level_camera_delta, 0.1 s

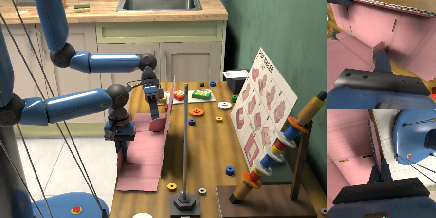R -151 736 1040, 1 100 0, -100 1 6, 7. L -40 705 1219, 14 81 -57, 5 57 82, 0. Base. Camera 753, -1 48 88, 100 2 0

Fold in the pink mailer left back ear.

R498507499501501501493 L505502474508501499500 B500500500
